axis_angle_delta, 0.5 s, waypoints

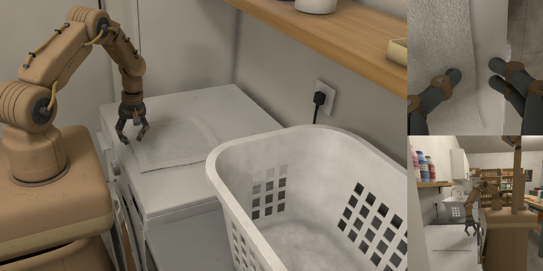R 309 247 43, -7 1 -100, -100 5 7, 24, tips 0 -20 122, 10 19 123, -10 19 123. Camera 101 -717 679, 35 77 -54, 92 -40 3

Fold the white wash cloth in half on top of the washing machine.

position: 0.0 0.0 -2.5; rotation: 0.49 -0.42 -0.76 0.1; thumb: 0.0 0.0 0.0; index: 0.0 0.0 0.0; middle: 0.0 0.0 0.0
